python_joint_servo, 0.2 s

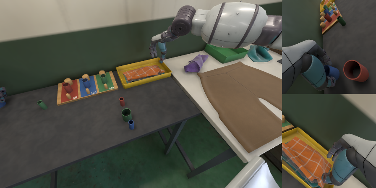R joints 113 79 -85 110 66 -56 37, 718 -461 128, 0 0 -100, 100 0 0, 52, tips 21 22 153, 30 94 154, 6 94 154. L joints 104 42 -70 49 111 -71 -93, 933 390 42, 25 2 -97, -7 100 0, 36, tips 21 -28 153, 30 -83 154, 6 -86 154. Torso joints 384. Head -32 49. Camera 219 -41 531, 56 -35 -75, -52 -85 0
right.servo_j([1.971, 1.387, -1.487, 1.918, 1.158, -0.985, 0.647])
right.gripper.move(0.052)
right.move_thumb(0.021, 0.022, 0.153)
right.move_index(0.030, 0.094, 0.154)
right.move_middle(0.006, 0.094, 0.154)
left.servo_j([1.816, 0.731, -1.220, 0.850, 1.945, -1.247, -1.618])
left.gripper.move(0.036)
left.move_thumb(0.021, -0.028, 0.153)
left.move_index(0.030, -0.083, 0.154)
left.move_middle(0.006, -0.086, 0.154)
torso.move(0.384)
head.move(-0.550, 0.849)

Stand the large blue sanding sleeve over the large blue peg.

right.servo_j([1.971, 1.388, -1.487, 1.918, 1.158, -0.985, 0.647])
right.move_middle(0.006, 0.093, 0.154)
left.servo_j([1.829, 0.738, -1.215, 0.865, 1.939, -1.259, -1.600])
left.gripper.move(0.021)
left.move_thumb(0.021, -0.033, 0.152)
left.move_index(0.030, -0.079, 0.154)
left.move_middle(0.006, -0.084, 0.153)
